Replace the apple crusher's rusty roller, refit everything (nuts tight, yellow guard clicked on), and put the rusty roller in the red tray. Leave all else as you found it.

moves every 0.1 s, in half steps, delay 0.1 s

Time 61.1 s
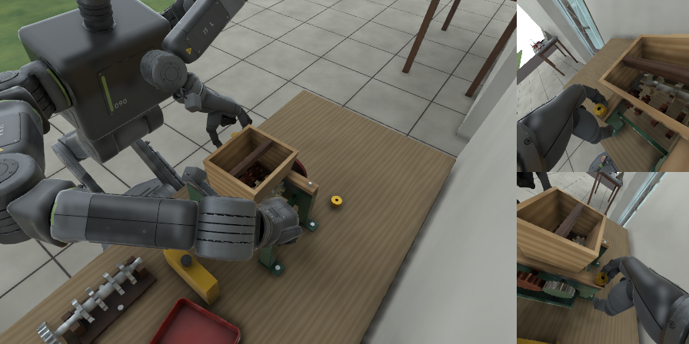C549 R507630324492599510577499564044t514522624i524585626m504577626r490540566l479539560e418588314 L487629387508599488411501454045t515478624i526421626m508416627r490460566l479461559e500548437

R535498562i499483498m503490499 L538498540i496511499m499514497
R579498526i500497500m501489498e598504559 L570498499i498511499m500502499
R584504482i500503500m500497499 L573504460i500503500m500497501
R540504447i500505501m500501500 L535502441i501500500m500495501
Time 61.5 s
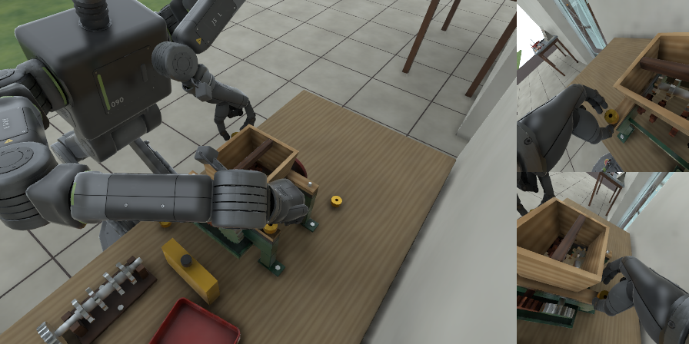C549 R514629331490599511576501565041t524513625i523569625m506570625r490540566l479539560e427588321 L495629390507599488411500455038t512483625i523430625m506431624r490460566l479461559e505549444

R475502433t491509499 L477500451m500497501
R431498452t494510498 L440498479i500498500
R425492486t499502499i500501500 L438494514
R444492525e440490467 L457494539
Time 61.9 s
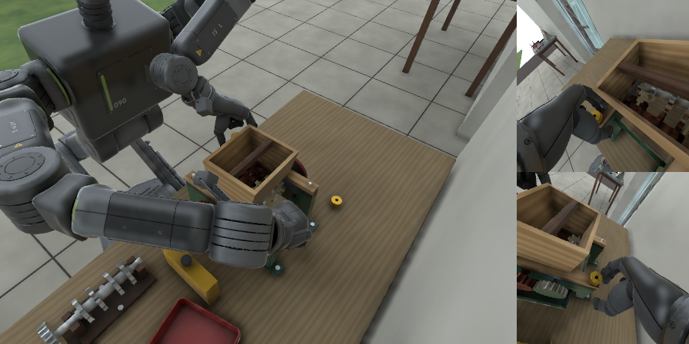C549 R509630321492599511576499565039t514522624i522580626m506572625r490540566l479539560e424590318 L491630383507599488411501454038t515479624i524428625m507424626r490460566l479461559e502550438

R455496549t501499501i502486499e455488477 L469498556m499508498
R474496553i501481499 L486498553m499511498
R516498554i499483498m504490499 L524496536i498507500
R561498524i500496499m502488498 L557498502i499507500m500501500
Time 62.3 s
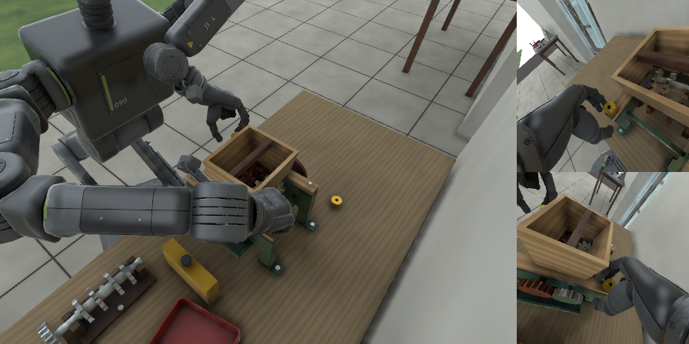C549 R505629330492599510576500565035t515522625i523569625m506575626r490540566l479539560e416587314 L488629393508599487411501455036t515478624i524427625m506429625r490460566l479461559e503548443

R578504485i500502500 L565502464i500502500m500499500e518516505
R554504455i500505501m500500499 L541504443m500498500
R500500450t497503499m499502500 L490498450i500499500
R455496467 L448496477
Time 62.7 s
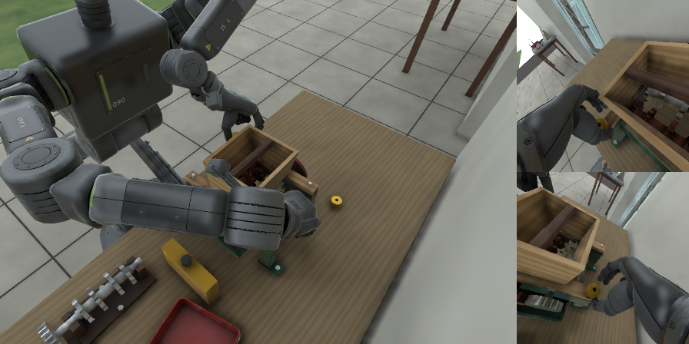C549 R515630325491599511576500565036t515520625i523571625m507571625r490540566l479539560e429589322 L496630386506599488411500454037t514480625i524429625m506428625r490460566l479461559e505550442

R440492496e437490458 L440494510
R450492524e445488468 L456496533
R458496544i501492499e453490476 L470500552m499507499
R466498547499500502500i501489499m501498500 L479498553501502503500m498511498
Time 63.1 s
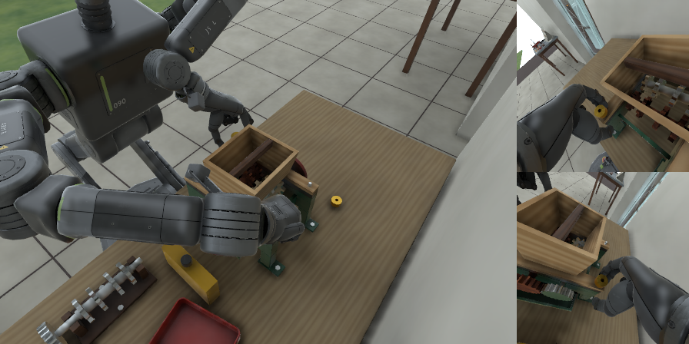C549 R507630326491599510576500565041t515521624i524576626m505578626r490540566l479539560e418588314 L488629388508599488411501454041t515479624i525422626m507424626r490460566l479461559e501548439

R493498539497508498500m501493499 L502498537505508503500i498507499
R523496520493518493500i500499500m501492498 L527498511509524504500i499508499m500501500
R536500497486526488500i500502500m500498499 L538500482520556506500i500502499m500498500
R529500481482528488500 L528500468523574506500
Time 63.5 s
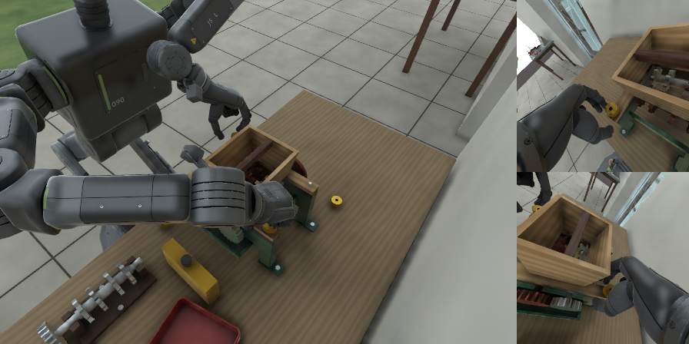C549 R508629330496600506582500557034t515521624i524571625m506571625r490540566l479539560e415586314 L490629392503600493404501471035t515478624i523429625m506429625r490460566l479461559e506549445

R513498485487518491500m500502501 L513498477515554503500i500498500m500499500
R501494496493508496500
R496496502 L496496502500504500500
hold
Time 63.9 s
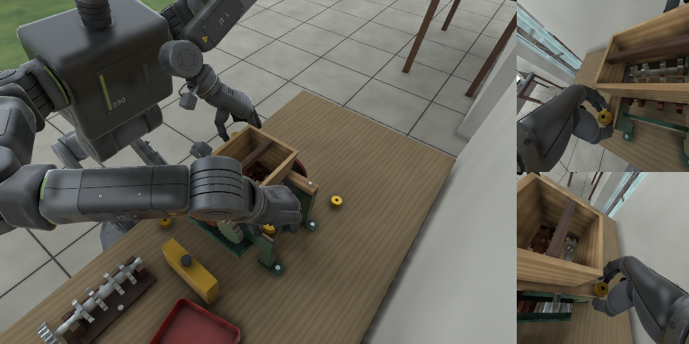C549 R510629328500600500587500550036t515521624i524572625m506573626r490540566l479539560e413584313 L492629389501600500400501495036t515478624i523428625m506428625r490460566l479461559e508551447

hold
R497500505508486506500 L496498509489470498500e487490491
R492498512517468514500 L489498519477432494500e476484479
R498498518520466513500 L498498525477426494500e481488485
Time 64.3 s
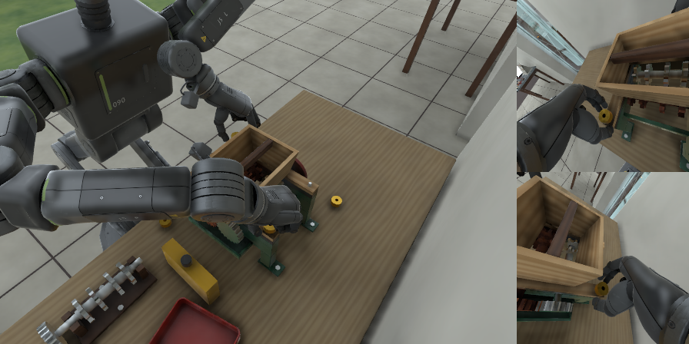C549 R510630328498600503584500555036t515521624i524572625m506573626r490540566l479539560e414585313 L492629390501600496402501483036t515478624i523428625m506428625r490460566l479461559e507550446

R510496524513478509500 L513498523485452497500
R529498503507490504500 L528498497494480498500
R546496471 L534498463
R526498450 L515498445
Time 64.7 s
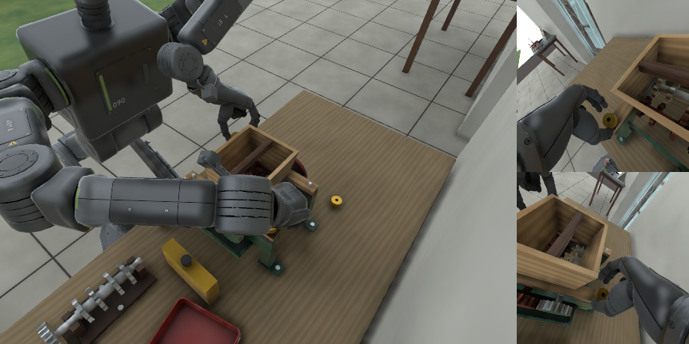C549 R512629330491599511575500566040t518517625i524572625m506573626r490540566l479539560e423589318 L494629391506599488411500455040t511482625i523428625m506428625r490460566l479461559e506549445

R485500451t497506500e497498498 L475500454
R451500472t499502500 L445500485500500500500
R443494503 L444496515
R454494532 L463496540
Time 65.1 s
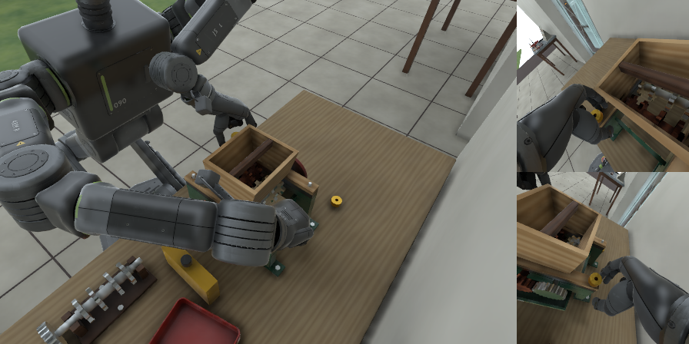C549 R509630323491599511575499566040t514522624i524580626m506573626r490540566l479539560e422589317 L490629384507599488411501454040t515479624i523428625m507420627r490460566l479461559e502550438

R460496545t501500500i500491499 L470498555m499509498
R482498545i499490499m501495499 L492498548i499504500m499510498
R524496536i499497500m500493498e531496518 L532498528i499509500m500503500
R560498511500500500500i499500500m500495498e569500541 L561500495m500500501
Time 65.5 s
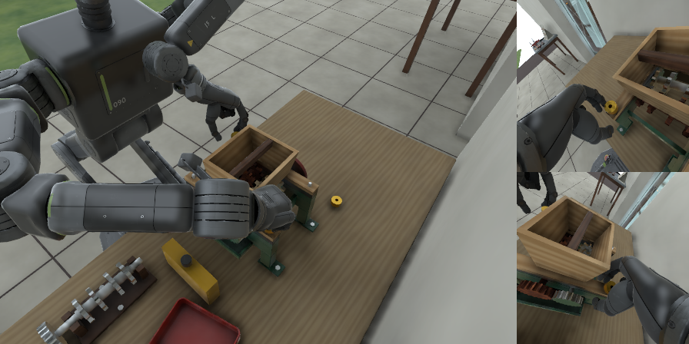C549 R505629330491599510575500566035t515522624i524571625m507573626r490540566l479539560e416588314 L487629392507599487411500454036t515478624i524426626m506429625r490460566l479461559e503548441

R572500476i500502500m500499500e587508556 L562502462i500501500
R544502452m500501500e566512545 L532500445m500499500
R491500453t498504499 L481498453
R451498469m500501500 L446498480i500499500e469492460
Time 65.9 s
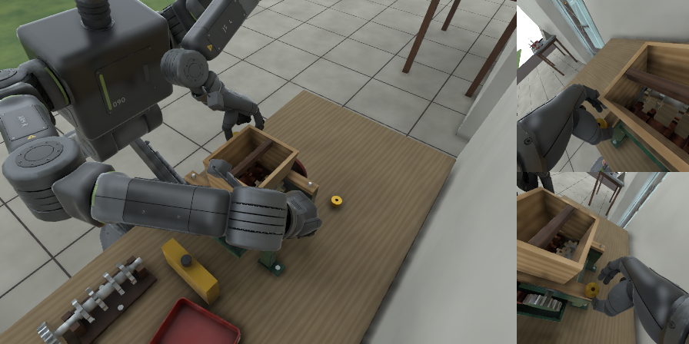C549 R515630325491599511575500566036t516520625i524572625m506572625r490540566l479539560e429589322 L496630385506599488411500454037t515480625i524428626m506428626r490460566l479461559e506551442

R442492497 L442494511
R453494526 L459494535
R459498543i500491499 L471498550
R469500542499502502500i499490499 L482498548501502503500i499504499m499510498
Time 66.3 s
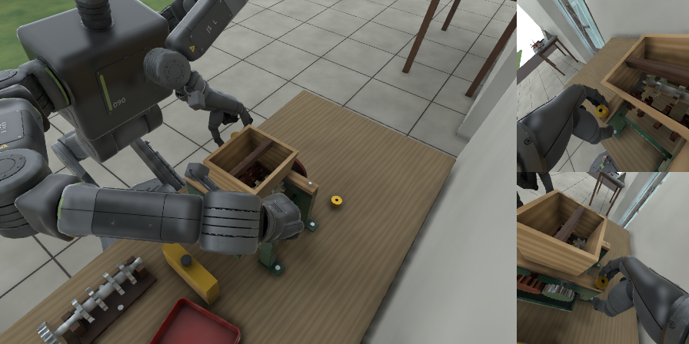C549 R507629326492599510575500566041t515522624i524577626m506577626r490540566l479539560e420588316 L488629388507599488411501454042t515478624i525422626m506422626r490460566l479461559e502549439

R498500532497510498500i500496500m500493499 L508498532505510503500i499508499m500504499
R526498515492520494500i500500501m500494499 L530498506511528505500i499506499m500501500
R537494496483528489500m500498500e498476503 L537496481520560506500i500502500m500499500
R527492485482528488500m500501500e484472499 L524494471523574506500i500499500
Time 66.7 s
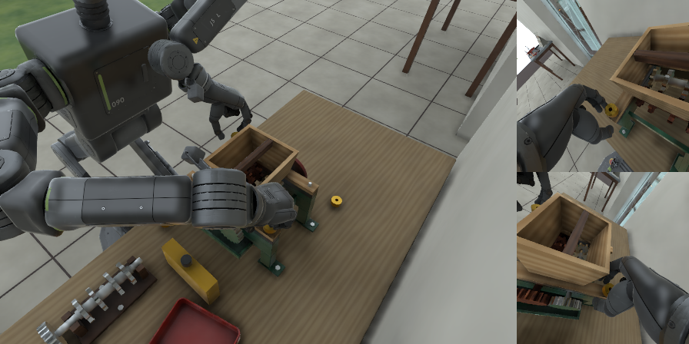C549 R507629330494600507581500559035t515522624i524571626m507571625r490540566l479539560e415587314 L490629392503600492406500466035t515478624i523429625m506429625r490460566l479461559e505549444

R511492488488518489500m500501500e485478497 L509492480515552503500m500499500
Ri500501499e494494498
hold
hold
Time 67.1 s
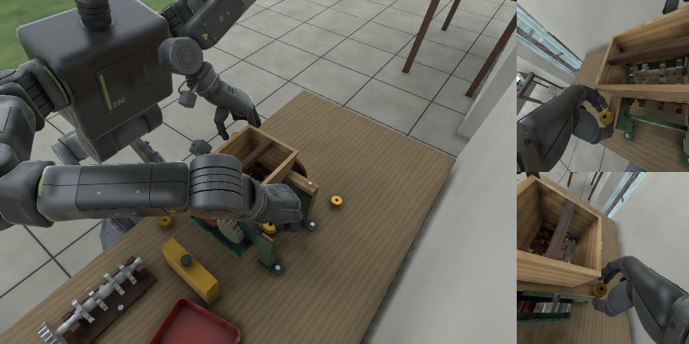C549 R510628328500600500587500550035t515522624i524572625m507572625r490540566l479539560e413583313 L492628389500600501400500495036t515478624i524428625m506428625r490460566l479461559e508551447

Ri500499500m500499500 L501500503t500498500i500501500m500501500
Rt500506500i500493500m500493500 Lt500493500i500507500m500507500
Rt500511500i500489500m500488500 Lt500488500i500512500m500512500
Ri500489500m500488500 Lt500488500i500512500m500512500
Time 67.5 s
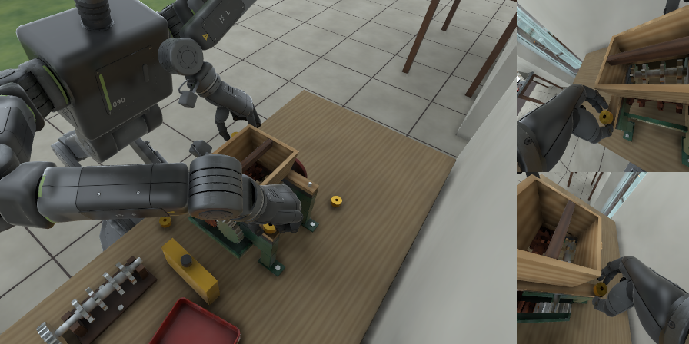C549 R510629328500600500587500550025t515526624i524566625m507566625r490540566l479539560e413583313 L492628389500600500400500495024t515473625i524434625m506434625r490460566l479461559e508551447

Rt500510500i500490500m500495500 Lt500498500i500501500m500499500
Rt501507498i499499499m499498498r500501499l500500499 Lt501490496i499502498m500501498r500500499l500500499
Rt502517494i498494497m499493495r500500497l500500498 Lt502479492i498507496m500506495r500500497l501500497
Rt503521492i498492496m499490495l500500497 Lt503473489i498512495m500511494
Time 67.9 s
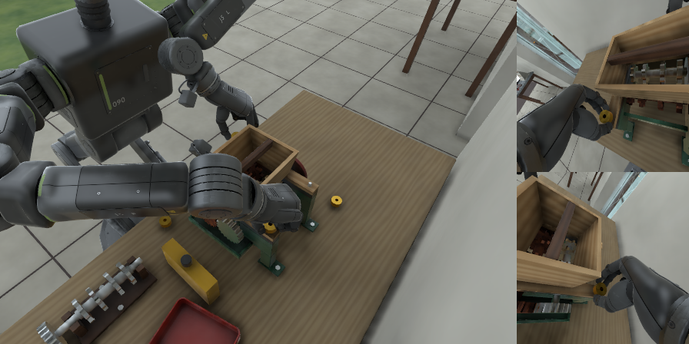C549 R510628328500600500587500550021t515528625i524564626m506564626r490540566l479539559e413583313 L492628389500600500400500495021t515471624i524435625m506436625r490460566l479461559e508551447

R499498502500498500500t502517494i498492497m500492496r500500497 L500498500498498499500t503475491m500510496r500500497
R499496502499484502500t502518494i498489497m500490497r500500497l501501497 L502498501498476499500t503474490i498514496m499511496r500500497l501500498
R501496503499464502500r500500497 L502498501498450499500l500500498
R499494502499444502500r500500497l501501498 L502496501500424500500t504474490r500500497l500500498e474498453
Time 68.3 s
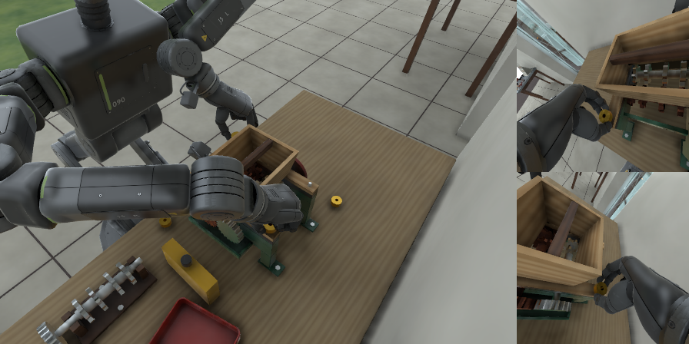C549 R510629328500600500583500556019t516530624i524564625m506563625r490540562l479540556e414584314 L492628389500600500401500485018t514470624i524436625m506437624r490460562l479461556e508551446

R499494502500434500500t500518494r500500497l500500498 L502494501501410498500r500500497l500500498
R498494503500434500500t498521493i498488496m500490496l500500498 L501494503501408498500e469494457
R497492505500440500500t496523492i498486495m500489495r500501497l500500498 L501494503501418498500r500499497l500499498e465488467
R496492507500460500500t493525491i498484495m500488495l500501498 L501494503498444499500
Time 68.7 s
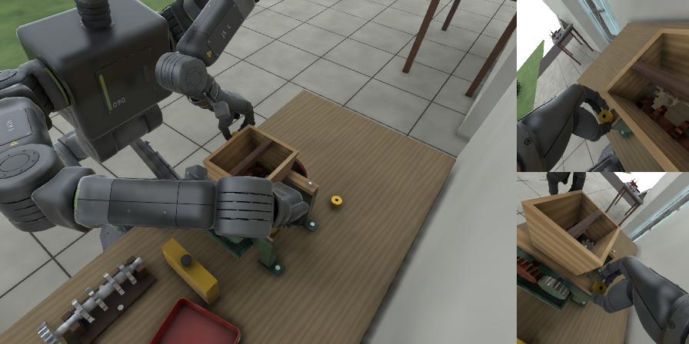C549 R510629327500600500553500585017t522531624i523564625m505562625r490540559l479540553e424589318 L492628389500600500425500434018t514470624i523436625m505438624r490460559l479461553e503551438

R497492505500480500500t492525490
Rt494520493i499490497m501489495r499501499
Rt497517494i499492498l500501499 Lr499499499l500499499
Ri499493498r500501499
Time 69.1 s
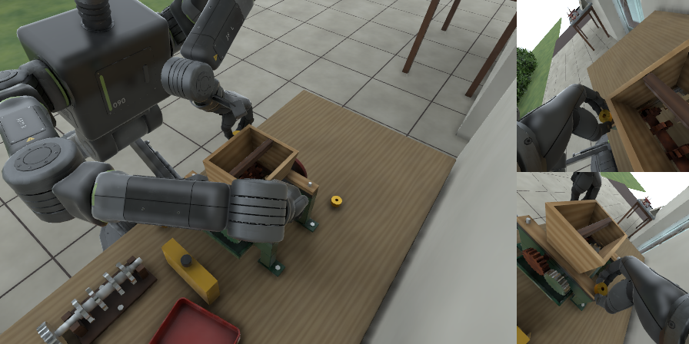C549 R510628328500600500541500591018t513530624i524562625m506565626r490541557l478541551e430589322 L492628389501600500437500422018t515470624i523436625m505438624r490459557l479460552e500549435

R497498501t502518495r500502499
Lt503474490r500498499l500499499
Rt503518495i498494498
hold
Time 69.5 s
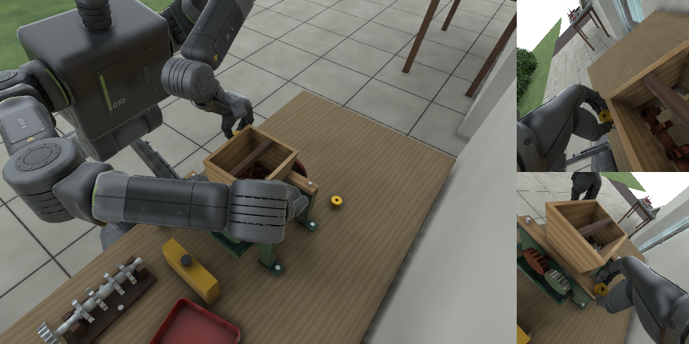C549 R510628328500600500541500591018t512529624i525561625m507565626r490543556l478542551e430589322 L492628389501600500437500422018t515469624i523436625m505438624r490457556l478458551e500549435

Rt504519494
R497496501
hold
hold
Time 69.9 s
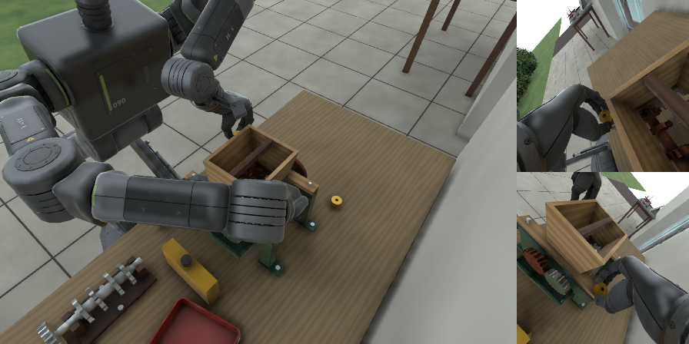C549 R510628328500600500542500591019t514529624i524561625m507564626r490543556l478542551e430589322 L492628389501600500437500422018t515469624i523436625m505438624r490457556l478458550e500549435

hold
R499484502498502499500 L498480503500508500500
R498472496498508499500 L499466509500524500500
R494470484500524500500e481480489 L502468518500558500500
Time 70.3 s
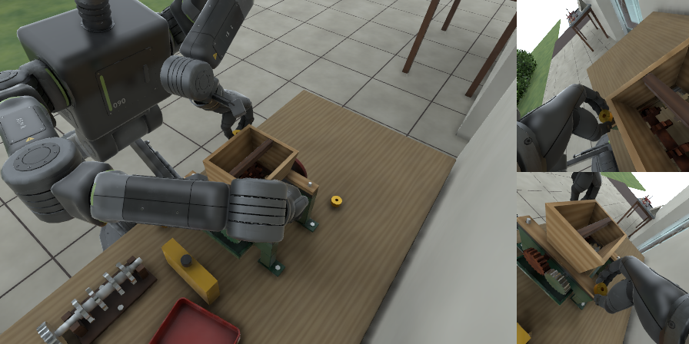C549 R510626327500600500542500591019t514529624i524561625m507564626r490543556l478542551e429589322 L492626389500600500435500424018t515469624i523436625m505438624r490457556l478458550e500549436

R490482472500540500500 L507486526500588500500
R487490455500556500500 L509496530500606500500e535492584
R488496446500566500500 L510498531500612500500e544502599
R486502445500568500500 L508496532500614500500e552516617
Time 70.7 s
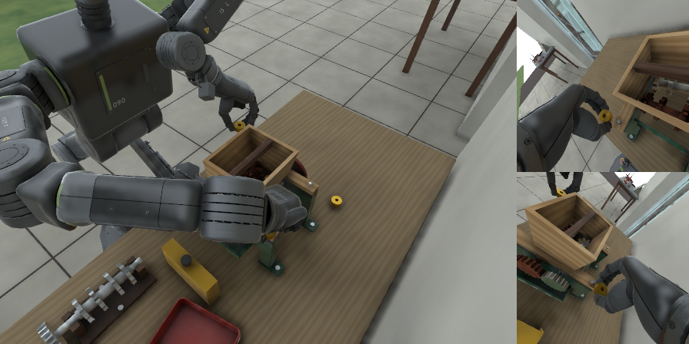C549 R508623319499600500571501570019t514529624i524561625m507564626r490543556l478542551e419585316 L494623394500600500402500483018t515469624i523436625m505438624r490457556l478458550e506546453

R487508451500562500500t503521493i498493497 L508496532498614499500i498514495m500509497e557536630
R489524459500550500500t503523492i498492497m499486494 L509498533498614499500e558558643
R492538468500538500500t503519494i498493498m499487495 L509498533500612500500e553576651
R495556479498524499500 L508500532500608500500e541588648
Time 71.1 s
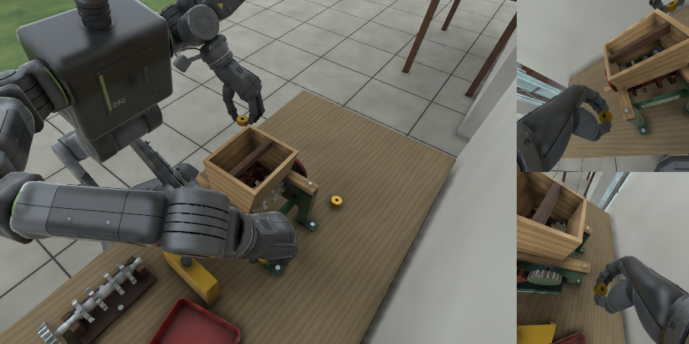C549 R506627311499600500590501544018t515529624i524562625m507564626r490543556l478542551e411584312 L495623399500600499412500548018t515469624i523435625m505437625r490457556l478458550e514552472

R496570488 L507500529500606500500e527596636
R497578491500504500500t500519494m499488495 L508512527498596499500e514592613
R496584492 L508532524498582499500
R496586492 L505568521500556500500
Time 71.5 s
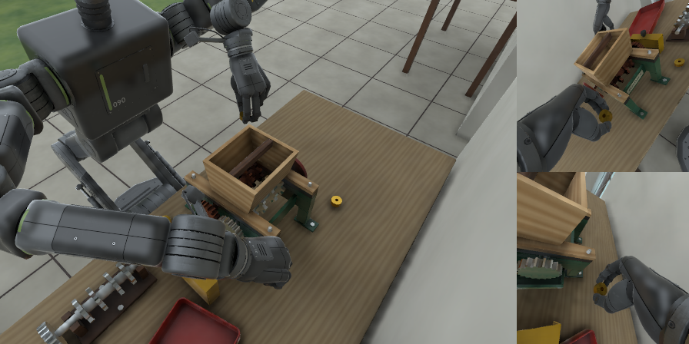C549 R506643308499600500593501536018t516529624i524562625m505564626r490543556l478542551e409591310 L497626405500600499467501595018t515469624i523435625m505437625r490457556l478458550e520573502

R497586493 L504602515500530500500
R497576493e503536499 L503626514
R496562495e504528501 L501634513
R497544498e502522501 L499616512500500500500
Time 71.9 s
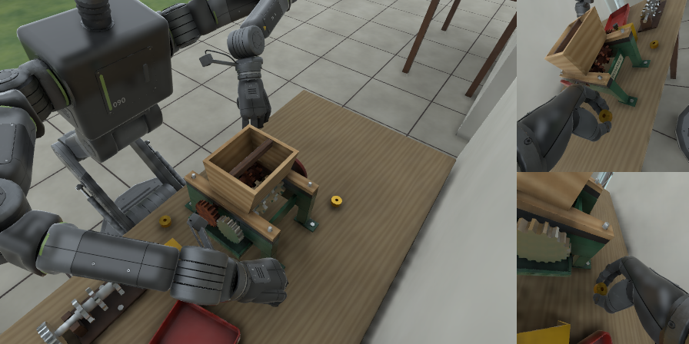C549 R506657306499600500593501536018t516529624i524562625m505564626r490543556l478542551e409598309 L498645407500600500480500598018t514469624i523435625m505437625r490457556l478458550e522583505

R498530499e503518502 L499592509
R497522501t499519494 L498564506
R497516501 L498540503
L499518502
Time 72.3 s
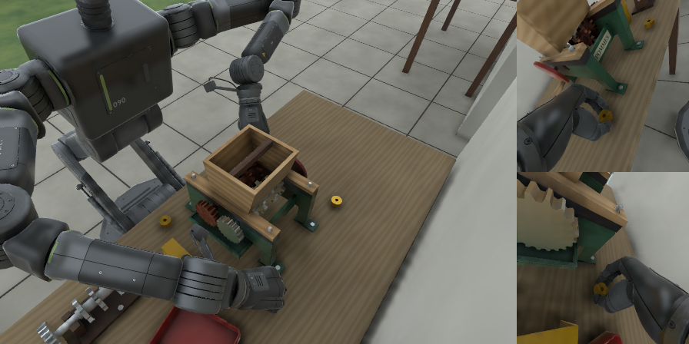C549 R505663306499600500593501536018t516529624i523562625m505564626r490543556l478542551e409601309 L498663409500600500481500598018t514469624i523435625m505437625r490457556l478458550e524592503

L500506500
Rt499519494
hold
hold
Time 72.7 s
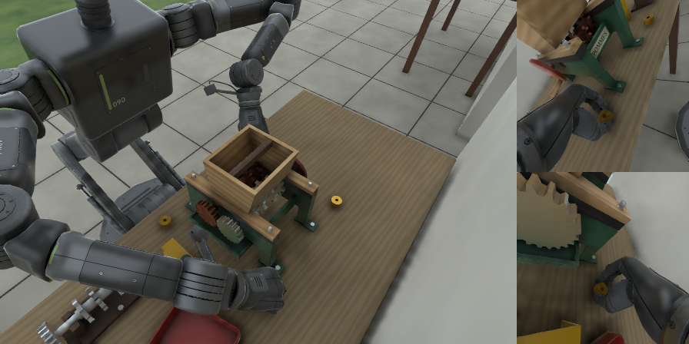C549 R505664306499600500593501536018t515529624i523562625m505564625r490543556l478542551e410602309 L498664409500600499480501598018t515469624i523435625m505437625r490457556l478458550e525594503

Rt499511497i499496499m501493498 L498498499t502484495i499509497m500506497
Rt500502500i500499500m500499500 Lt500497500i500502500m500501500
Rt500499500i500501500m500501500 Lt500501500i500499500m500499500
Rt500499500i500502500m499501500 L500498500t500501500i500498500m500498500
Rt500499500i500503500m500502500 Lt500501499i500498500m500498500
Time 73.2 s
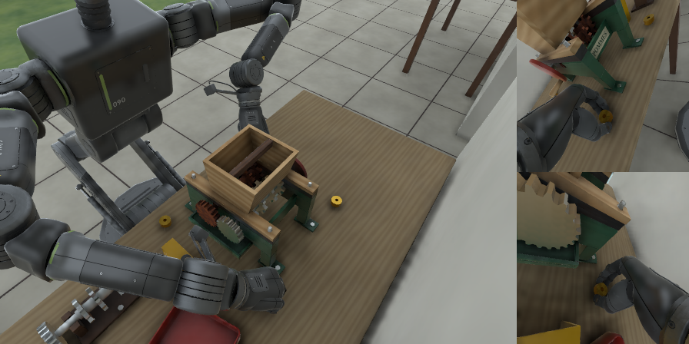C549 R505664306499600500593501536021t515528625i524563625m505565626r490543556l478542551e410602309 L498664409500600499480501598021t514471624i524435625m505437625r490457556l478458550e525594502

R498494499t500498500i500503500m500503500 L499494502t500502499i500497500m500497500
R497476501t500493500i500508500m500508500r500499502l500499502 L497472501t500506500i500494500m500494500r500502502l500501502
R499452502m501506500r500499504l500499503 L497444501i500495500r500501504l500501503e493466510
R499424502t500496500r500497505l501498506 L497410501i500498500r500502507l501502506
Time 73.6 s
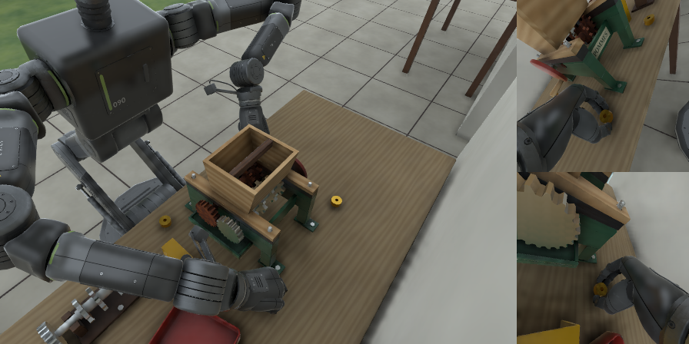C549 R505663306499600500593501536028t515525625i524567625m505569626r490543556l478542551e409601309 L498663409500600500480500598027t514474624i524431625m506433625r490457556l478458551e524593503

R498404499r500499506l500499504e498452503 L499388502t501501500l501501503
R497388501m500500499r500500504e498444506 L497372501m501499500r500501503
R496384502r500501503l500500502e502442508 L497368501r500500502l500500502
R494388506r500500502 L497370498r500500502
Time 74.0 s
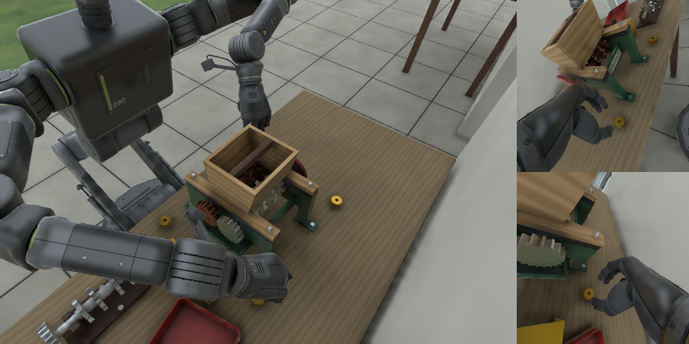C549 R505646306499600500593501536037t515521625i524572625m506572626r490541563l478540556e408593309 L498643409500600499480501598034t515477624i524429625m506429625r490459562l478460555e521583507

R490392508500498500500 L499372490502496501500r500500502
R479406517500496500500r500499501l500500501 L500386478502492501500r500500502l500500502
R467424528500494500500r500499501 L498402463500486500500e493438457
R449446543500492500500e451468494 L499424444500478500500e493428435
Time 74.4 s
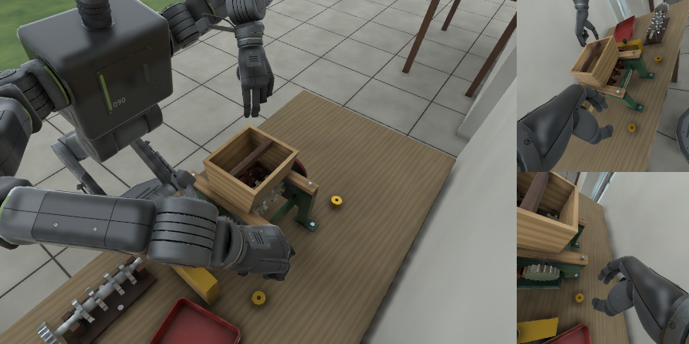C549 R504626308499600500593501537036t515521625i524572625m506572625r490541565l478540558e407584310 L499619407500600499478500598034t515477624i524429625m506429625r490459565l478460558e518574506

R436462553500492500500r500500501l501500501e440474489 L501440423500470500500r500501501
R423480564500490500500e427484487 L501460405500460500500
R416492571500488500500e420494487 L503476389500454500500l501501501
R412498578502486501500l500499501e425496490 L504490375498450499500
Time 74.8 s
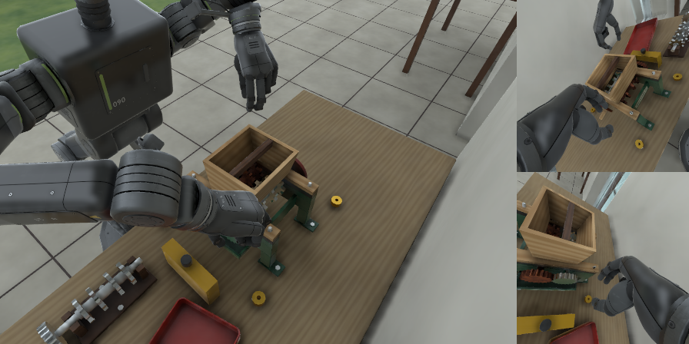C549 R492618318500600499591501542036t515521625i524572625m506572625r490540566l479540559e395579309 L499606393499600500460500592034t515477624i524429625m506429625r490460566l478460559e517559491

R409498579502486501500 L505498371498450499500
R410498580502486501500 L505504381498452499500
R410498580502486501500 L504508397498458499500
R412496581502486501500e437506501 L504520430498470499500
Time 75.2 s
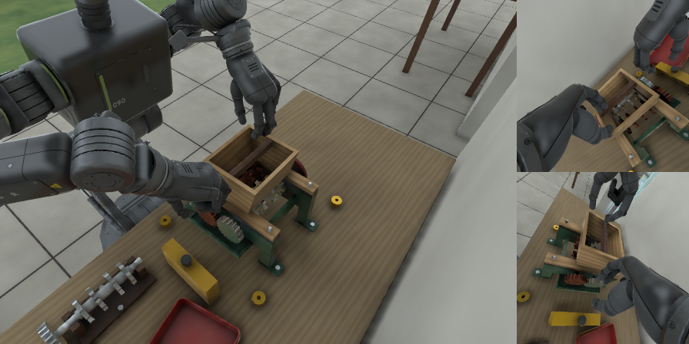C549 R473618334500600499586501551036t515521625i524572625m506572625r490540566l478539560e377579307 L500606366499600500430500571034t515477624i524429625m506429625r490460566l479461560e509548456

R417498577502486501500e440504503 L502530461498482499500
R431498567500488500500e449502504 L503542485
R448500552502492501500 L502546497498496499500
R470498530502496501500 L501534503
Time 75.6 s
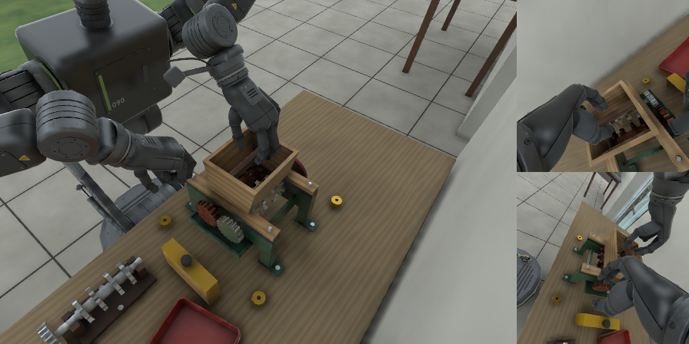C549 R459618346500600499582500558036t515521625i524572625m506572625r490540566l478539560e368580307 L501611358500600499422500563034t515477624i524429625m506429625r490460566l479461560e507549449

L501514503
hold
hold
hold
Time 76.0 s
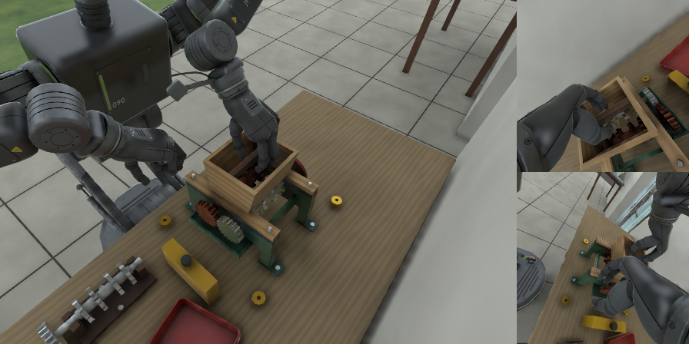C549 R455618349500600500581500559036t515521625i524572625m506572625r490540566l478539560e365580307 L501616358500600499422501562034t515477624i524429625m506429625r490460566l479461560e508550448

hold
hold
R501498503
R501498506
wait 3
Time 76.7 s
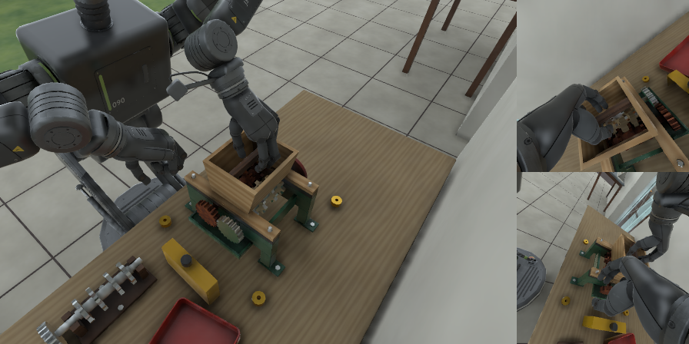C549 R455618350500600500581500559036t515521625i524572625m506572625r490540566l478539560e366580307 L501616358500600499422501562034t515477624i524429625m506429625r490460566l479461560e508550448

Lt500498500i500502500m500502500
Lt500496500i500504500m500504500
Li500504500
Lt500497500i500504500m500504500
Lt500497500i500504500m500504500
Li500504500m500504500
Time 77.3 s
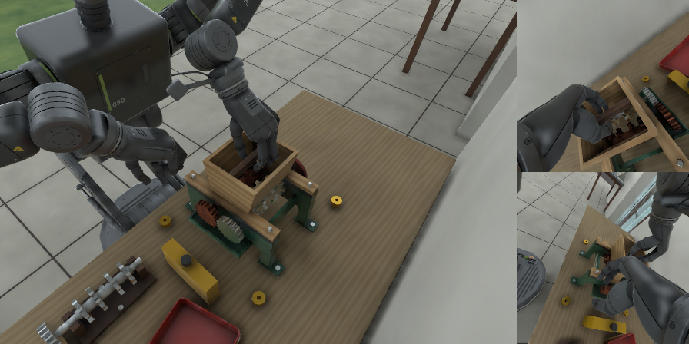C549 R455618350500600500581500559036t515521625i524572625m506572625r490540566l478539560e366580307 L501616358500600499422501562024t515473624i524434625m506434625r490460566l479461560e508550448

Lt500497500i500505500m500504500
Lt500497500i500505500m500504500
Lt500497500i500505500m500504500
Lt500497500i500505500m500504500
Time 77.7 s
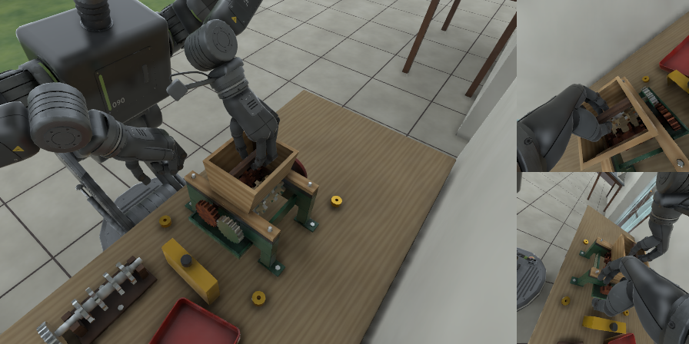C549 R455618350500600500581500559036t515521625i524572625m506572625r490540566l478539560e366580307 L501616358500600499422501562016t515470624i524439625m506438625r490460566l479461560e508550448

Lt499497501i500500499m500504501
Lt499497500i500499499m500504500
Lt499500500i500501500m500501500
Lt501494498i499505500m500503498r500499499l500500499
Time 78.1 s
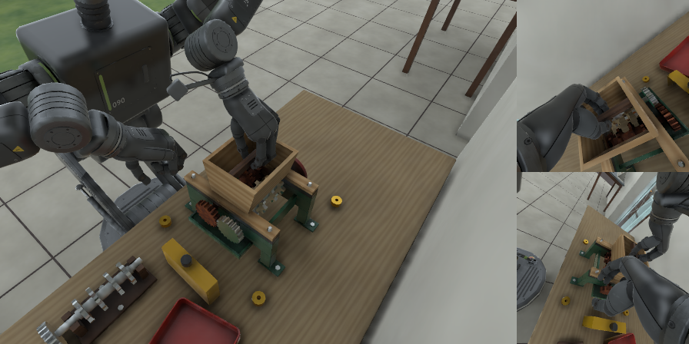C549 R455618350500600500581500559036t515521625i524572625m506572625r490540566l478539560e366580307 L501616358500600499422501562013t515468625i524440625m507441626r490460566l479461560e508550448

Lt502487495i499509498m499507496r500500497l500500497
Lt502482493i498510496m499509495l501500497
Lt502483494r500500497
L498488503i498510496m499509496r500500497l501499497e494492501
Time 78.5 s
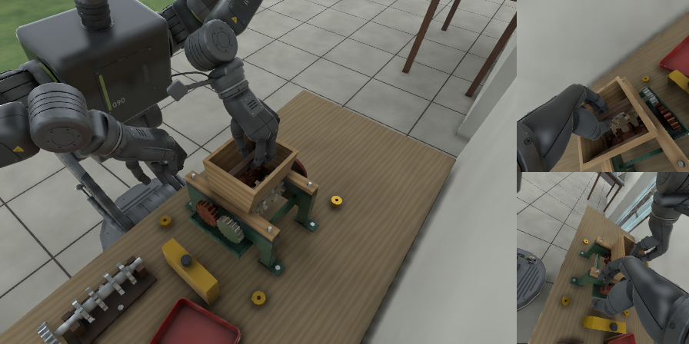C549 R456618350500600500581500559036t515521625i524572625m506572625r490540566l478539560e366580307 L501616358500600499422501562009t515466624i524442625m506442625r490460564l479461557e508550448

L498478503i498510497r500500497e492490504
L499468502r500500497e492490504
L501468503r500500497l500500498e494492506
L501464503
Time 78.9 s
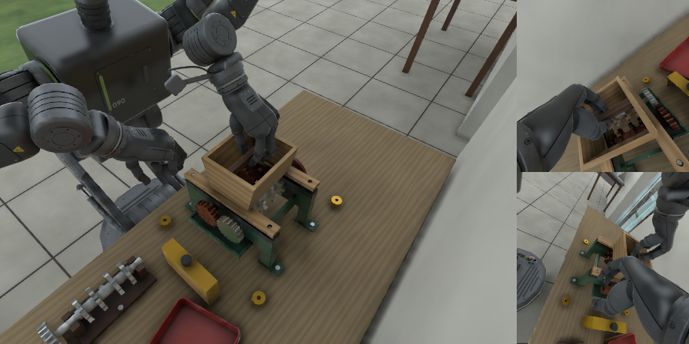C549 R455618350500600500581500559036t515521625i524572625m506572625r490540566l478539560e366580307 L501612358500600499422501562009t515466624i523443625m505442625r490460560l479460554e507549448

L501464503r500499497l500500498
L501472503
hold
Lt502483494r499499499l500499499
